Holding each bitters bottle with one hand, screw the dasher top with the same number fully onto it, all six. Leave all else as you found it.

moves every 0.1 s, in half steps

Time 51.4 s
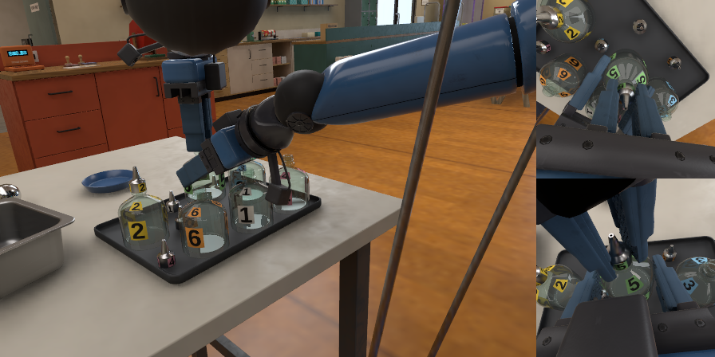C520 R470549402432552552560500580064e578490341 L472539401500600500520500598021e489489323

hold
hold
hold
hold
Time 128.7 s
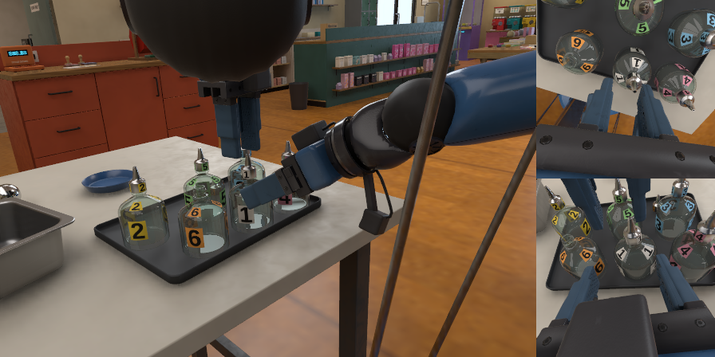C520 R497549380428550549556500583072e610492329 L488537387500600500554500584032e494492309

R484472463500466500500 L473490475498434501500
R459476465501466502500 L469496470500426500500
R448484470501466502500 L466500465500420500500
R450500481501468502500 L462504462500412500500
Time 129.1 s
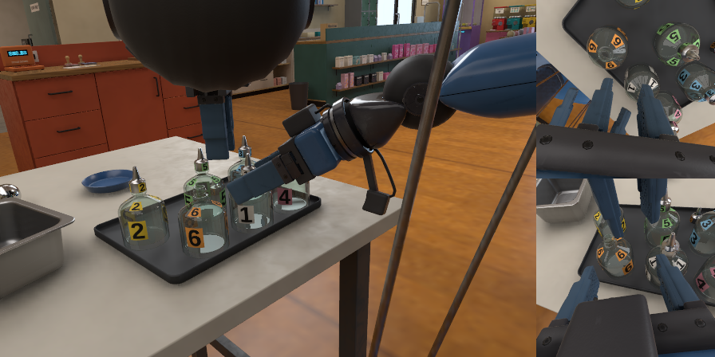C520 R490543373418550529534500594072e609492328 L481536381500600500501500600032e494493303

R456512495501474502500 L462510460498410501500
R471508501501484502500 L474524471498442501500
L487536485501480502500
L496526495501496502500
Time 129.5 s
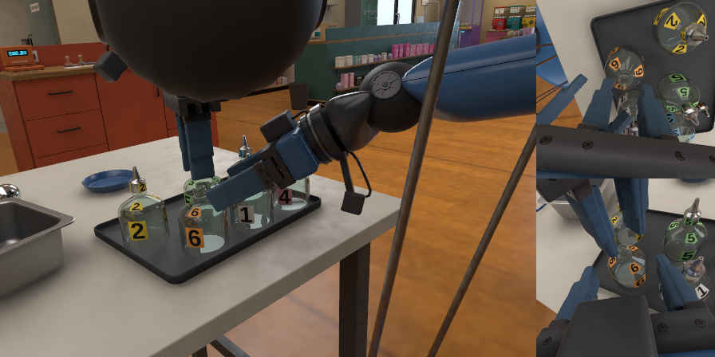C520 R483545373415548519521500598072e603493330 L475541375500600500458500591032e495493298

L499508498
hold
R500500500
L500502500
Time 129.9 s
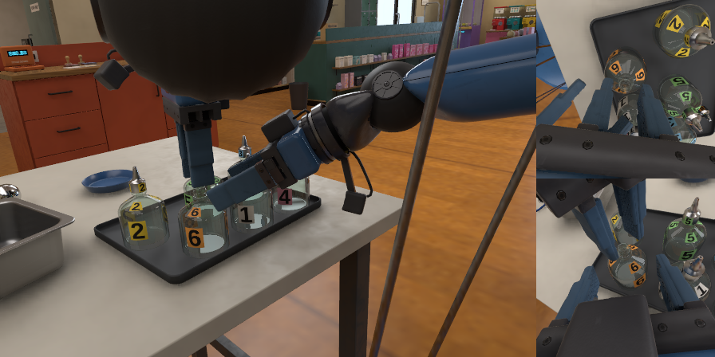C520 R483545373415548519521500598072e603493330 L475542374500600500458500591032e495493297

L500510500
L500518500
L500520500
L500520500500500500468
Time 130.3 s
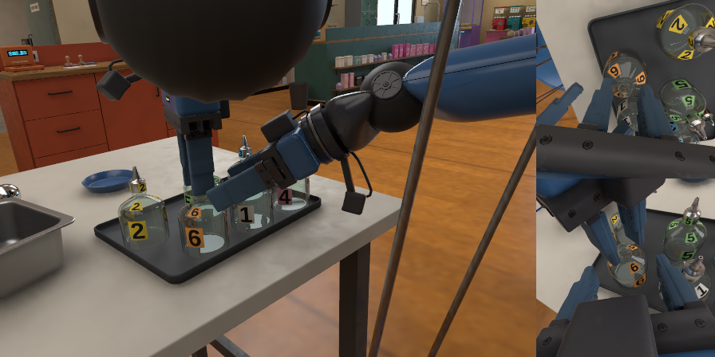C520 R483545373415548519521500598072e603493330 L475546374500600500458500591032e495493297

L500512500
hold
hold
hold
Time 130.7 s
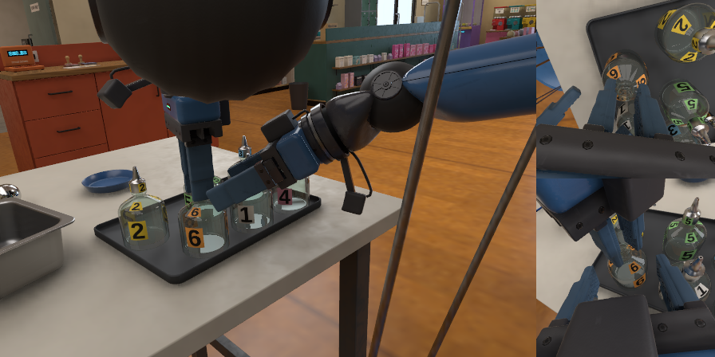C520 R483545373415548519521500598072e603493330 L475547374500600500458500591018e495493297

hold
R498500501 L500498500
R484508503 L500488500
R470518505 L500476500
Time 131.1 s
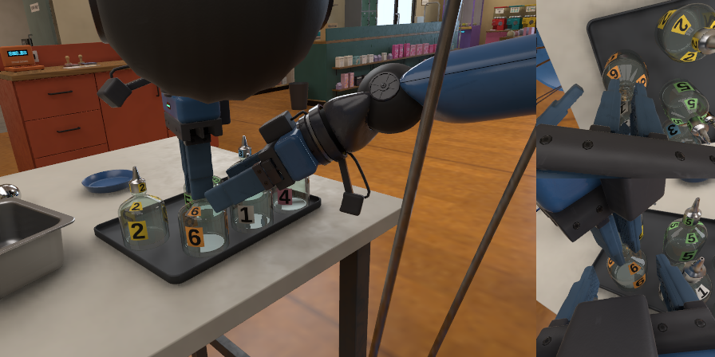C520 R482546373415548519521500598072e601493331 L475546374500600500458500591017e495493297

R466520507 L500472500
R469518508 L500474500
R475514506 L500482500
R480510504500500500460
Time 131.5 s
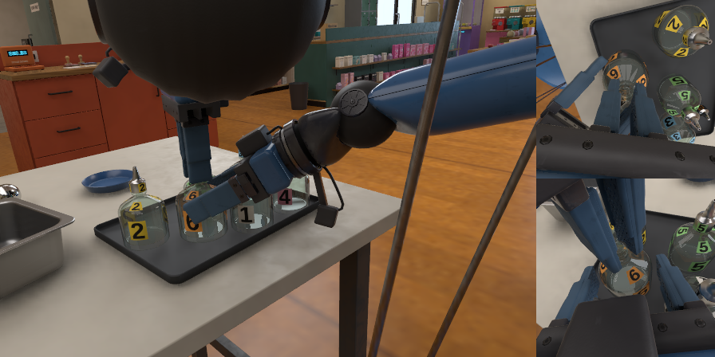C520 R475550375415548519521500598072e594493334 L475541374500600500458500591017e495493297

R488506502500500500460
R496502501500500500460
R500500500
hold
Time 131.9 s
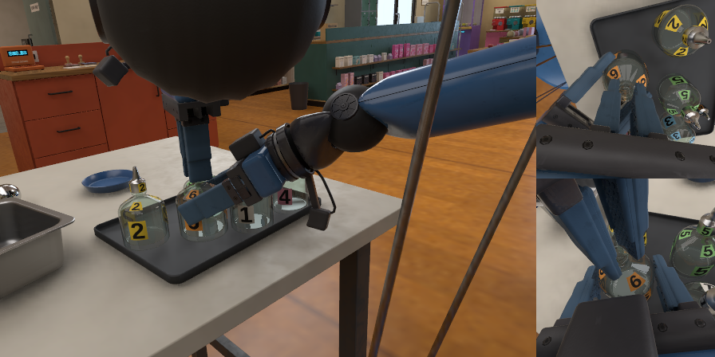C520 R473551375414548519521500598064e592493335 L475541374500600500458500591017e495493298

R502500499500500500490
R500500500500500500490 L500500500500500500514
R500500500500500500490
hold
hold
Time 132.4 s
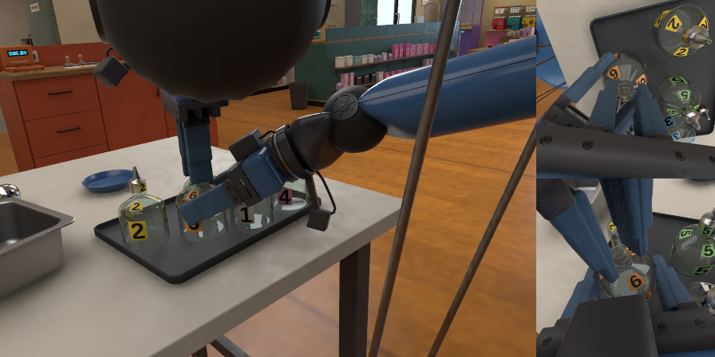C520 R473551375415548519521500598064e592493335 L475541374500600500458500591031e495493298

hold
hold
L500496500500498500504
L499470503500478500500
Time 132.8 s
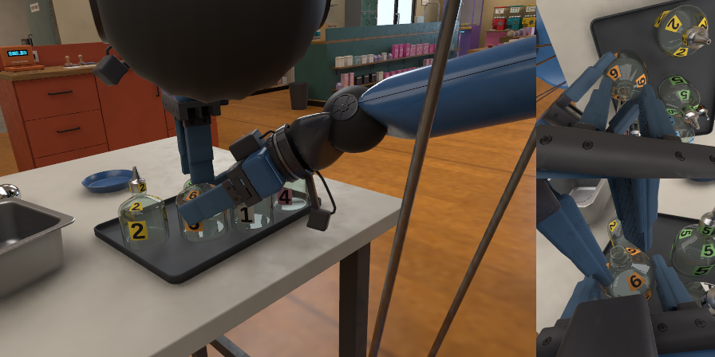C520 R473551375415548519521500598064e592493335 L475540374500600500455500589035e495493298

L499444511501452502500
L497450543501434504500
L494470580503422503500
L493486601505416503500
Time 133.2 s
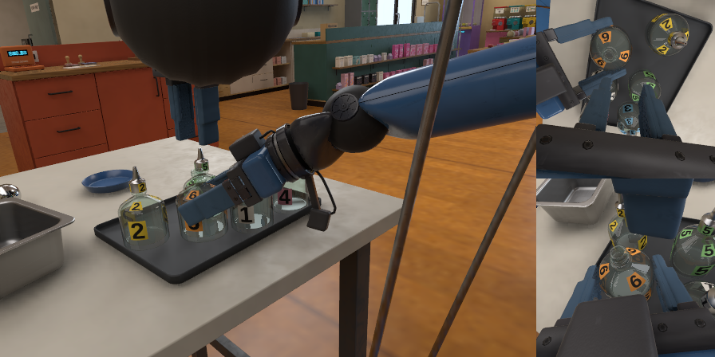C520 R473551375415548519521500598064e592493335 L474531387497600502416497554035e493492308

L493496609506416504500
L493498609507416502500
R502498499 L492498606509416501500
L493504603509416501500
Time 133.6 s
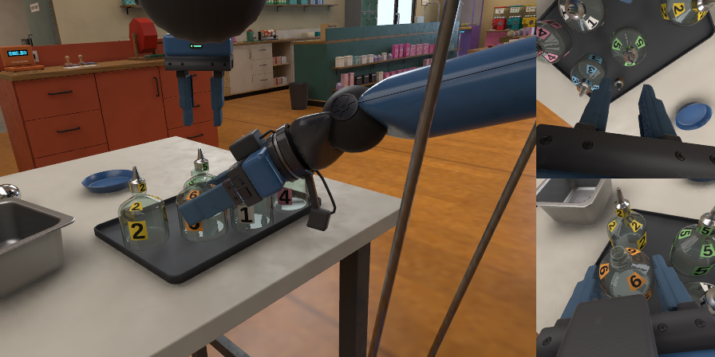C520 R473551375415548519521500598064e592493335 L473531411494600503400494493035e490487329

L494512599509416501500
L496542573511416501500
L498576539511420503500
L498586513511430501500
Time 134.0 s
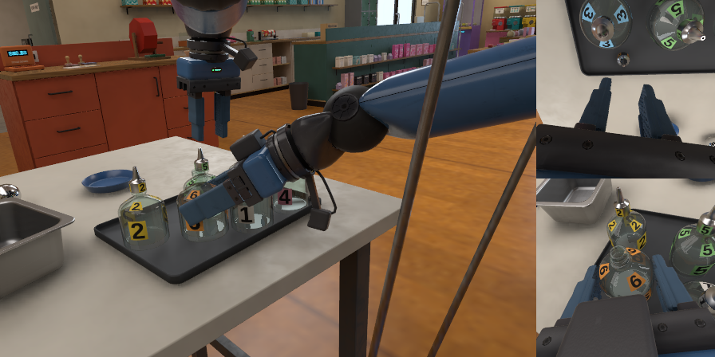C520 R474551375415548519521500598064e592493335 L472543425490599504424495436035e489481342

L498576501511440501500
L499562496508452499500
L501548497508462499500
L500528500506478500500
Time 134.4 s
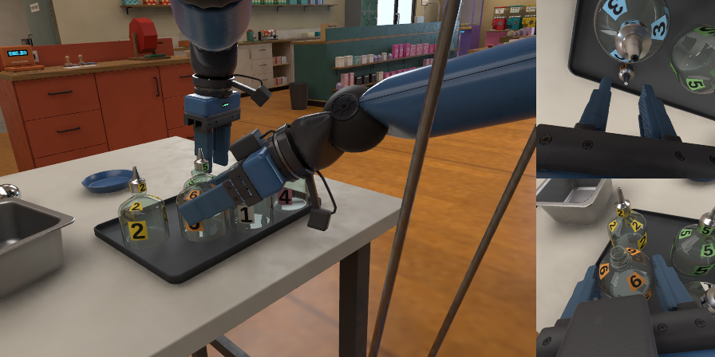C520 R473551375415548519521500598064e592493335 L472555424488599507450500414035e489480343

hold
L499500498500498500500
hold
hold
hold
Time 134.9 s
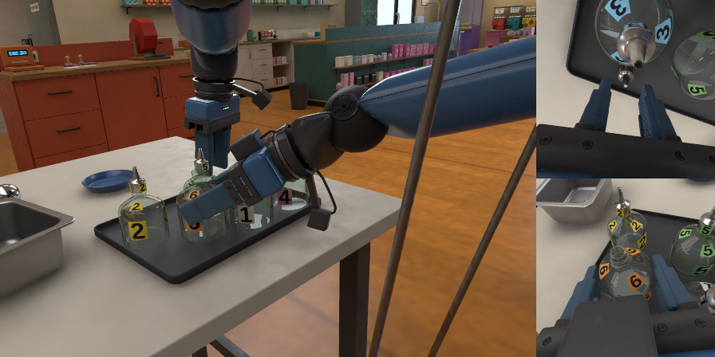C520 R473551375414548519521500598064e592493335 L472556424488599507451500413035e489480343

hold
L500524500
L500544500
L500544500
